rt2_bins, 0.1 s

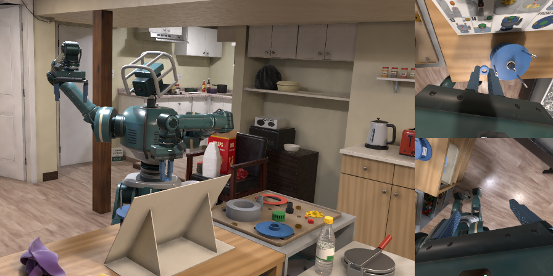R 297 -292 467, 0 0 -100, 0 -100 0, 110. L 544 161 221, 0 0 -100, 55 -84 0, 18. Base. Camera 2036 377 652, -98 -5 -18, -6 100 5

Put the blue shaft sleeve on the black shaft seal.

0 128 128 128 128 128 128 0 136 111 128 128 128 128 226 128 128 128
